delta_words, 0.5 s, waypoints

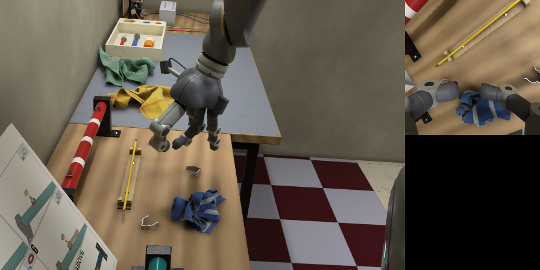R -25 470 789, -36 93 -10, 56 30 78, 25, tips 0 -29 158, 30 125 157, 0 19 160, -30 124 157. Base. Camera 586, 4 48 87, 100 -9 0

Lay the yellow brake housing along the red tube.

R left 28 down 3 away 20 tipnear 3 cw 15 tipright 8 close 8t500506499i500499501m500496498r500499500 B501500500
